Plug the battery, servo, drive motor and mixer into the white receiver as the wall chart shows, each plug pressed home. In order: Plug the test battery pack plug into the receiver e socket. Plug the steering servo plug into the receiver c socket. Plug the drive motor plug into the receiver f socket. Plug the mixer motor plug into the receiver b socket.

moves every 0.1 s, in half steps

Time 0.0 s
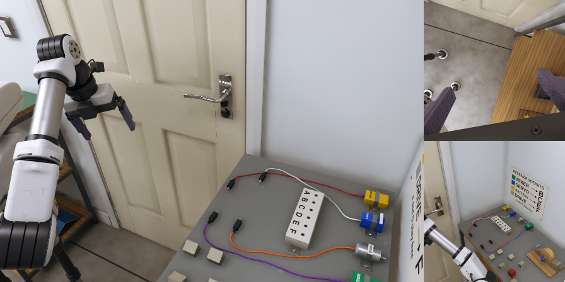C536 R431613416515597517599484502110e418606332

hold
R500496500
R500488500e500488500
R500478500e500476500
R500466500e501464498
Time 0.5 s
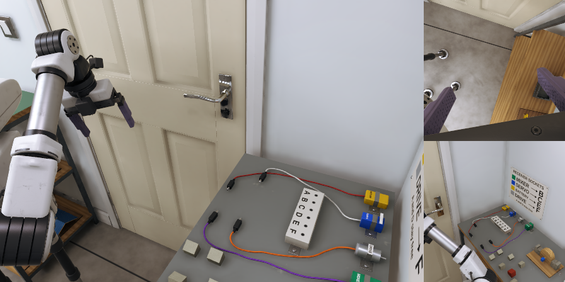C536 R431610416515597517599484502110e418604332

R500458500e500458500
R500446500e499452502
R500444500e498450504
R500450500e499452502
R500456500e500456500
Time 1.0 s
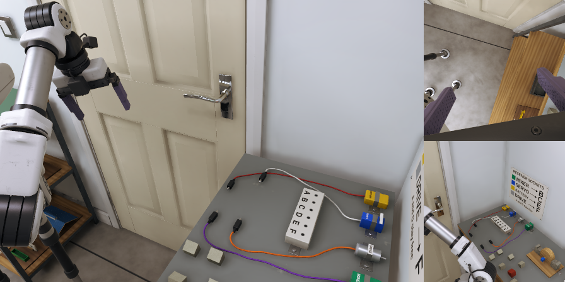C536 R431597416515597517599484502110e418592332

R500456500e500456500
R500458500e500458500
R500460500e500458500
R500458500e500458500
R500458500e500458500
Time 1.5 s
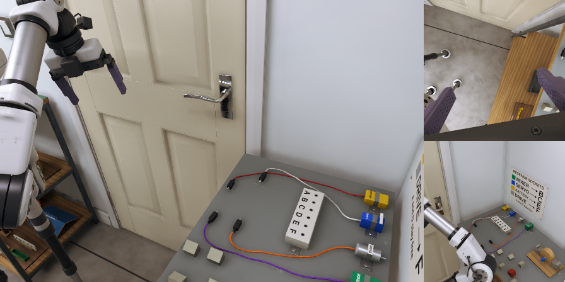C536 R431586416515597517599484502110e418581332

R500456500e500458500
R500460500e500458500
R500458500e500458500
R500460500e500458500
R500458500e500458500
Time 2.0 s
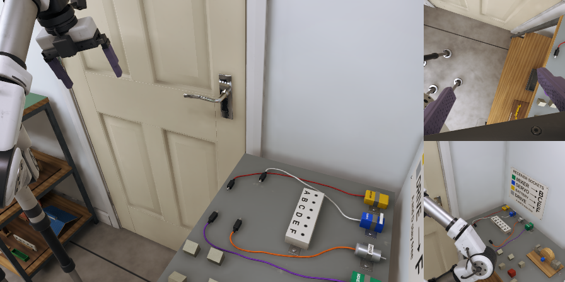C536 R431576416515597517599484502110e418571332

R500458500e500458500
R500460500e500460500
R500460500e500460500
R500462500e501460498
R500466500e502460496
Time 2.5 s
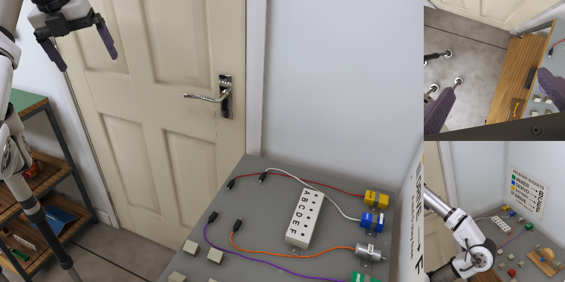C536 R431567416515597517599484502110e418560332

R500476500e502468496
R500488500
hold
hold
hold
hold
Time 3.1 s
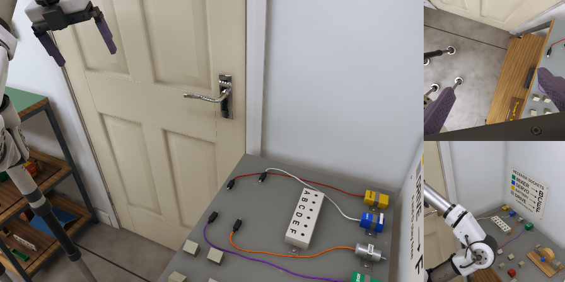C536 R431564416515597517599484502110e419557332

R500498500
B506502500
B519507500
B534513500
B544517500
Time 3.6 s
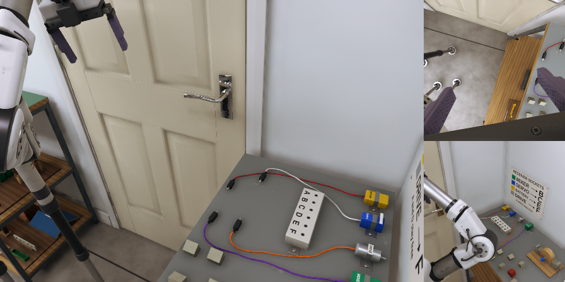C536 R437563419515597517599484502110e425556335

B544516500
B534512500
B517506500
hold
hold
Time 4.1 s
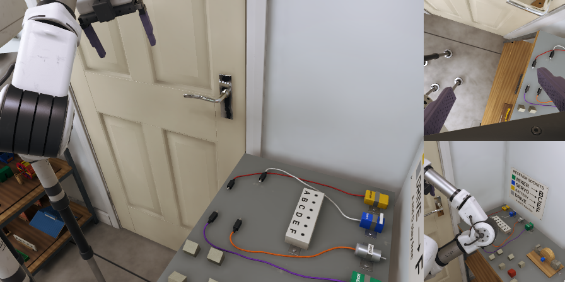C536 R451563425515597517599485502110e438556341

hold
hold
hold
hold
R515516497497504501495
R532536494494508503485
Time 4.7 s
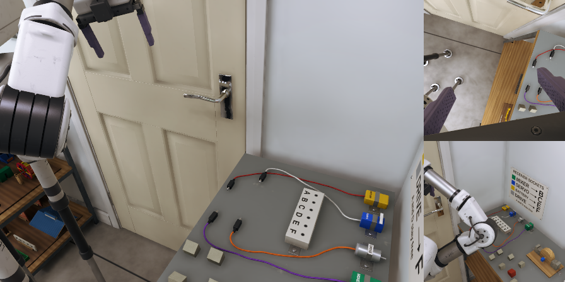C536 R451564425515598516599484501110e438557341

R549558492490512506500
R560572488487514507475
R567580488486514509500
R570582487486516509486
R572582488486516506500
